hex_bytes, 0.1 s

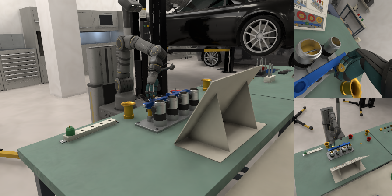R 17 295 1065, 0 100 2, -45 1 -89, 30, tips 13 18 104, 18 61 105, 3 61 105. Base. Camera 419, -1 28 96, 100 4 0

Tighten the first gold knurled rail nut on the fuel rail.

7FD7FC8047FD8055B99E9800800800800800800800800800800800800
